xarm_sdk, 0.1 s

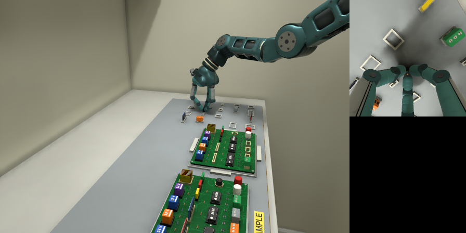R 456 -435 30, 0 0 -100, -100 0 0, 8, tips 0 -13 152, 11 6 152, -11 6 152. Base. Camera 560 524 388, 1 -92 -38, -100 -1 0
arm.set_servo_cartesian([455.6, -435.1, 30.1, 179.9, -0.2, -90.1])
arm.set_gripper_position(48)
arm.move_thumb(0.0, -12.7, 152.0)
arm.move_index(10.5, 6.1, 152.2)
arm.move_middle(-10.9, 6.3, 152.5)
base.move(0.0, 0.0, 0.0)

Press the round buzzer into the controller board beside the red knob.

arm.set_servo_cartesian([455.6, -435.2, 34.7, 179.9, -0.2, -90.1])
arm.set_gripper_position(0)
arm.move_thumb(0.0, -1.0, 146.0)
arm.move_index(-4.7, -3.0, 142.2)
arm.move_middle(5.4, -3.3, 142.3)
